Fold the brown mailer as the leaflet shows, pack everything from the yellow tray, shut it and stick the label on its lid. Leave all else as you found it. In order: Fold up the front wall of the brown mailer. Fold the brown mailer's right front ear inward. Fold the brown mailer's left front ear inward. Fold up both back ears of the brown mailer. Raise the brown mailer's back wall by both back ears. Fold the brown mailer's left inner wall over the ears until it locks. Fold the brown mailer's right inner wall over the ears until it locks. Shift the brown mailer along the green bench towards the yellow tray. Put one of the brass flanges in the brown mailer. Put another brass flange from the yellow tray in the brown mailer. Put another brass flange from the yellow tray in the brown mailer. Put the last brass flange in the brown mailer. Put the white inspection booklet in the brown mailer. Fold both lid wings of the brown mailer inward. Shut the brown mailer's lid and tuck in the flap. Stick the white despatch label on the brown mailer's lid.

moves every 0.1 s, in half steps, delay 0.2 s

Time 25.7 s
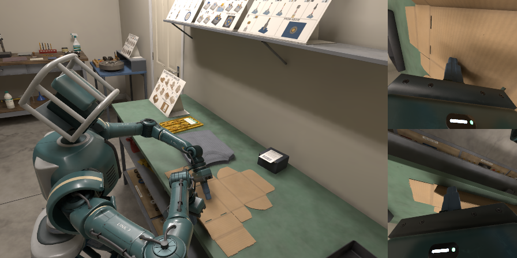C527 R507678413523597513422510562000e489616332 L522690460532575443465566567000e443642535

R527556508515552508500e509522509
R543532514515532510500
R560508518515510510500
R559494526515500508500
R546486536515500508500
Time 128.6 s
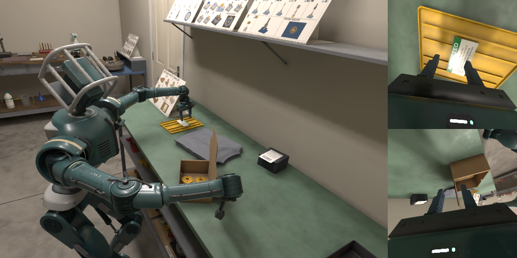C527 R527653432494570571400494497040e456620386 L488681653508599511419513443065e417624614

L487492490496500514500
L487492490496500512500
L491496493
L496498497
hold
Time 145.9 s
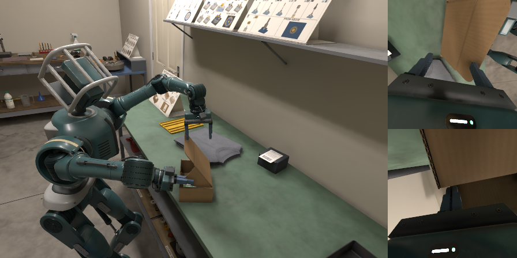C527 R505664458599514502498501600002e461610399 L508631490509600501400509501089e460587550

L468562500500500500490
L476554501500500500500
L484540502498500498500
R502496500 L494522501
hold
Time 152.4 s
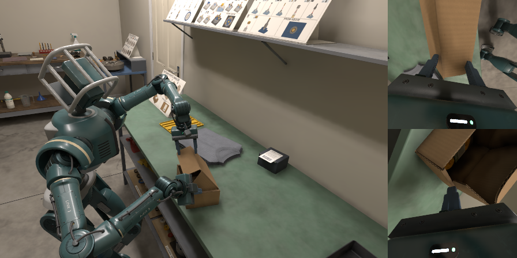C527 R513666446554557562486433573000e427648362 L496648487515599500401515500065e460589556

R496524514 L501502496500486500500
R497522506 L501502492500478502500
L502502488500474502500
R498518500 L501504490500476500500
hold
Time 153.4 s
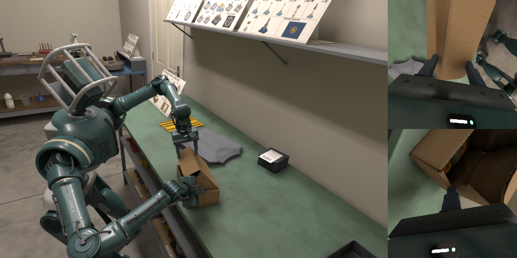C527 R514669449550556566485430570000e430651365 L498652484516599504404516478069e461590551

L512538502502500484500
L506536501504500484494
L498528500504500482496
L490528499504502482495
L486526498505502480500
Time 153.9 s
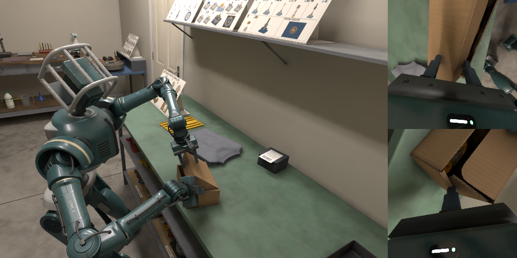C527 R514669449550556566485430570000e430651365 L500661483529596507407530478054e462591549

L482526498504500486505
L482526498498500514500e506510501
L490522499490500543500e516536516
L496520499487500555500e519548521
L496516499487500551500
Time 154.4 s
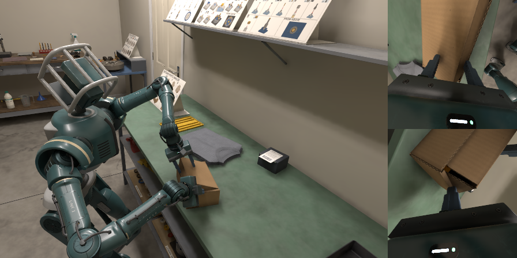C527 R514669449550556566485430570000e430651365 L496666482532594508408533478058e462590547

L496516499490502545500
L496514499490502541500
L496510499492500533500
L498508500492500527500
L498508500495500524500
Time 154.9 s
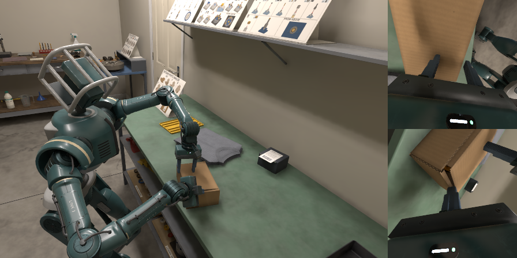C527 R514669449550556566485430570000e430651365 L495670482488599497403488477058e467603549

L498508500496500518500
L498506500497500510500
hold
hold
R500484502 L498484500
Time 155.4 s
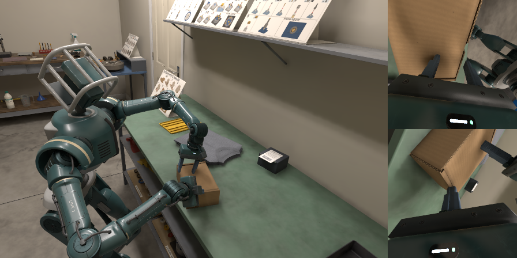C527 R514669449550556566485430570000e430651365 L495670482477597494406476478058e468607548

R501462506 L499462506500504502460
R507444521494500501500 L515458540501522494460
R513446540488500502500 L530472579500542484460
R519456553484498502500 L537482598501552480500
R521468555481498504500 L539484598501554480500
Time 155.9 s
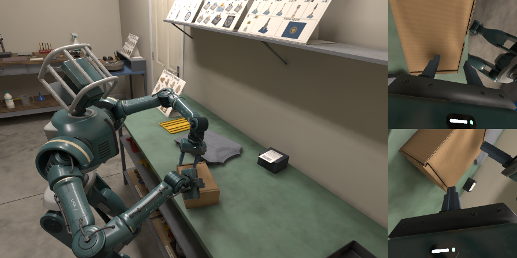C527 R515661452549559565486432572000e434648366 L497664488479598497403479488058e467605550

R523480558479498503500 L540482596503554478500e475486565
R522490561477498503500 L540482596503554478460e471486567
R523498566475498505500 L540482596501554478460
R525502566473498504500 L538484594501554480467
R525504568473498504500 L538488592503556478500
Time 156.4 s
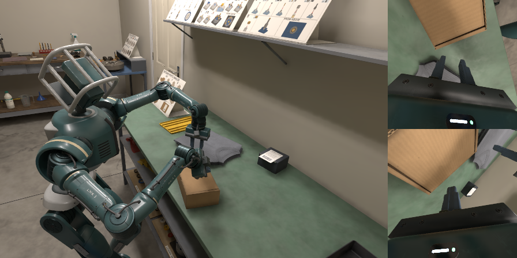C527 R520654468545572553487447583000e451642381 L508659514499600503407498538028e461601569

R523502566473498504500 L539492588503556478500
R523502566473498504500e538458596 L537498584501556478500
R525504566473498504500e529452599 L536502581501558476500
R525504568473498504500e523456612 L536504581501560476500
R522502561475498503500 L532502575503556478500
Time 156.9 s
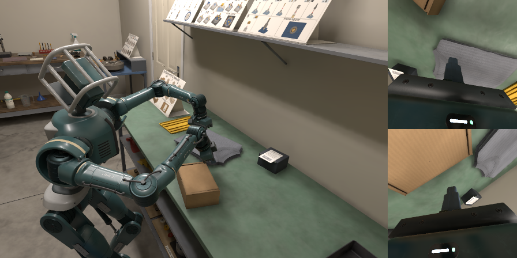C527 R527655486540585534487469594000e464632405 L518657538520598499440514579000e452605587

R513502538484500502500 L520502547502534486500
L506500515
hold
hold
hold
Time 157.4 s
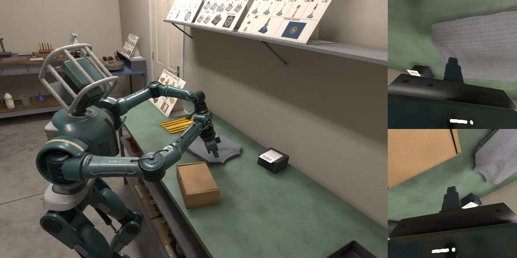C527 R531656496538590521487483598000e467624426 L523657551531595491470519594000e443610597

hold
R500500500
R500500502
hold
hold
hold
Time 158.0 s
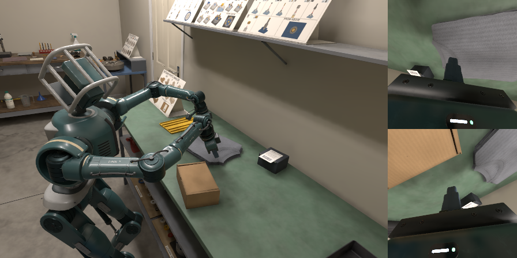C527 R531656497538590521487482598000e467624426 L523657551531595491470519593000e444610597

B501499503
B504494513
B508488528
B513482543
B517477555
B520473563
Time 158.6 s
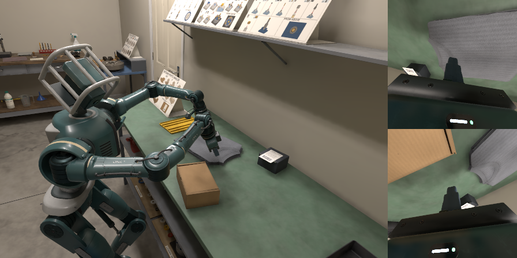C527 R532656502537590523481482597000e471624427 L521657555531595493464519592000e441610597

B522470570
B523469573
B523470571
B521472567
B519475561
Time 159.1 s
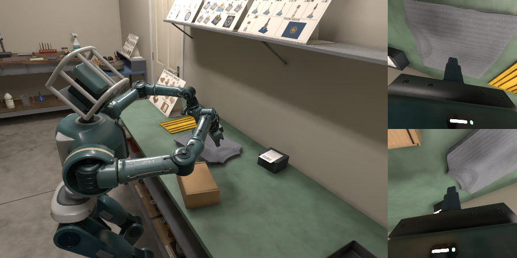C527 R535656527529590533456482588000e498624440 L509657576532595502440519578000e419610593

B516479552
B512484540
B508489526
B503495511
hold
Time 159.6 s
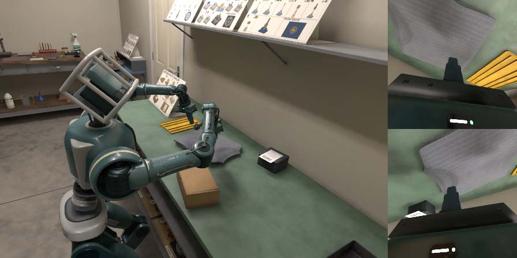C527 R533656543523590537441482579000e510624450 L500658586531595507428519567000e408610589

hold
hold
hold
R500548502 L500548502
R499594504500498500500 L499594504
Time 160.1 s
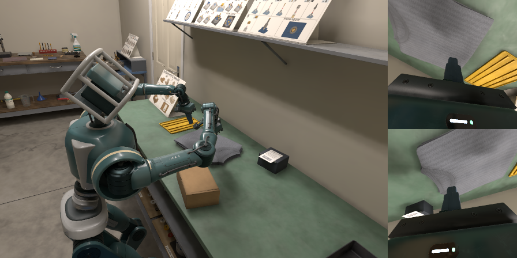C527 R533656544523590537441482578000e511624451 L499657587531595508427519566000e407610588

R501616506 L499618506
R499606506 L497608506
R497572504 L497572504
R500534500 L498534502
R500516498 L500516500
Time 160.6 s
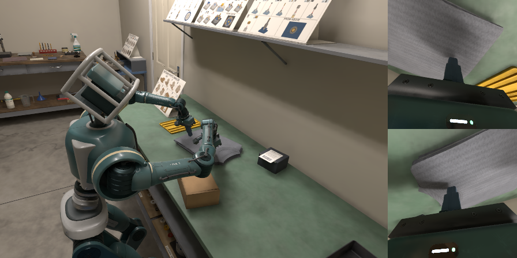C527 R533681545522590537440482578000e511638450 L498682588531595507427518566000e407619589

R502518500e500502498 L500520500
R502516502
hold
hold
R490512497 L500512502
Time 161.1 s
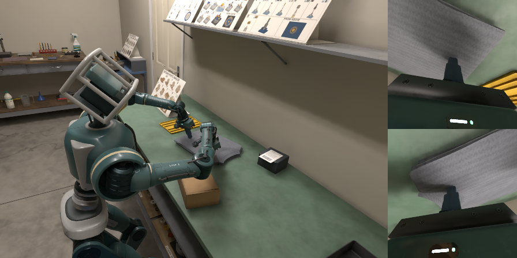C527 R532682545523590538440482578000e511638450 L498683588532594508428519566000e407620589

R479510491 L495510505
R465508487 L493510507e492494501
R457508488 L489510507
R453508490 L487510508
R451508489 L488510511
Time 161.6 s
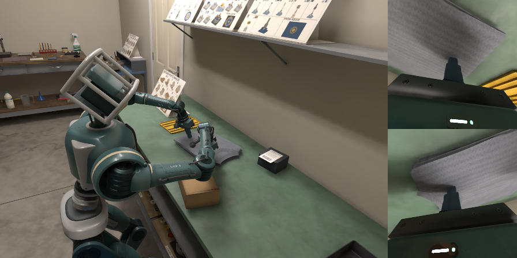C527 R527682543523590538440483578000e512639447 L497683589532594508428519566000e406619589

R451508491 L488510511
R452508494 L491510509
R458508494 L491510509
R466508497 L493510507
R480508499
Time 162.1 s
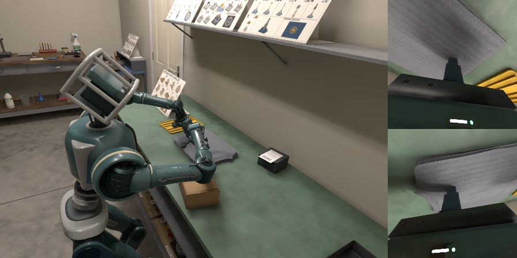C527 R516682540524590538440483578000e513640446 L495683591532595508428519567000e403619590

R490504501 L497506504
R494480501e502484500 L498480502
R494454501500498502500e503472504 L498456502
R498458500e504474503 L500460500
R500484500 L500484500
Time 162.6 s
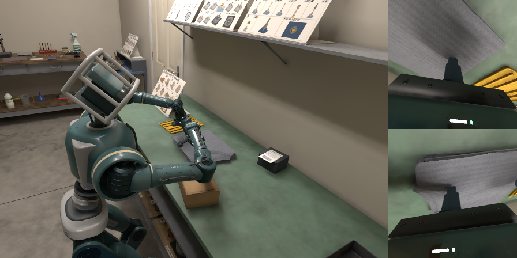C527 R513679540523590537440483578000e513639446 L494680592531595507427518566000e403619590

hold
hold
R539476481490486481530 L492468485496496501500
R580454462483474461500 L482438465492494501500
R595442456480468455500 L471438444488492502500
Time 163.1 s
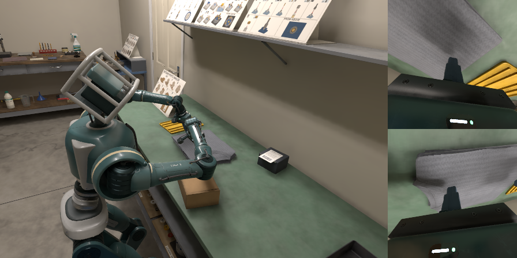C527 R514675540523590537438484577000e513636447 L494676591531595507427519566000e402617590

R594444458480468455500 L459456426483490506500
R594446460480468455500 L455466415479488505500
R594450458478468453500 L452468409477486505500
R588464461478468453500e512466457 L452468407477486507500
R588480463478468453500e510474453 L452468407477486507500
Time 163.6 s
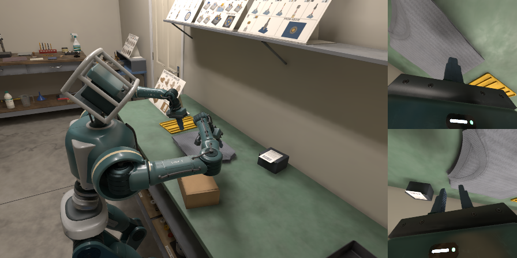C527 R539660528550581532421528554030e518624438 L485662573528596496421525555000e396613590

R583494465478466451500 L452468407477486507500e480486497
R581502464478466451500 L452468405477486507500
R579506466478466451500 L452466405477486505500
R579510468478466451500 L455472413479486505500
R577508470478466453500 L473482448485492504500
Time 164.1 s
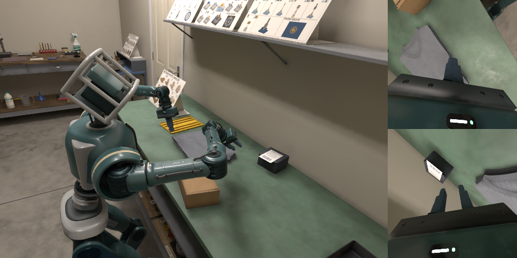C527 R564656517573557537435574516030e521619423 L470652546525595479412531537000e390610590

R577510470478466453500 L491494479
R570520477482470457500
R560534486486476466500 L500502500
R545548496491484479500
R530552504495492489500
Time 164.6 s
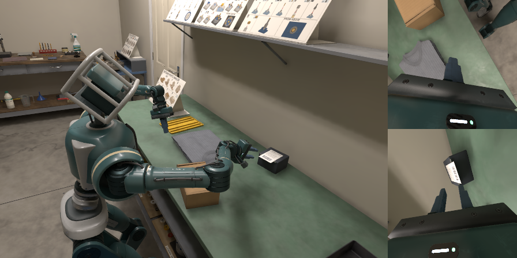C527 R582660511579535550466593487030e522622414 L467650539524594474410532532000e389610590

R513536506
R504512503
hold
hold
hold
hold
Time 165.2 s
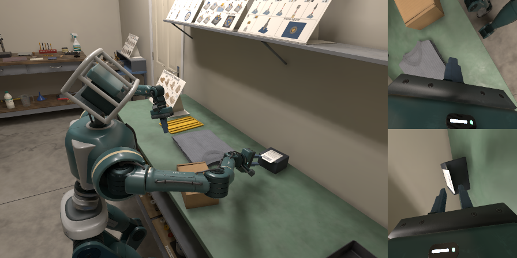C527 R588668511579531553474595483030e522630414 L467650539524594474410532532000e389610590

hold
R502498500
hold
R500500500
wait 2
R515506512
R529512522500498500500
R535514527
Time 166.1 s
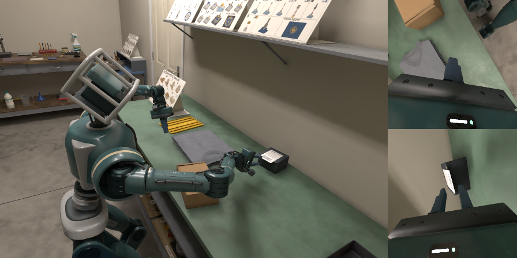C527 R588668511579531553474595483030e522630414 L467650539524594474410532532000e389610590

R535512527e494504546
R534510529
R533504527
R520504517
hold
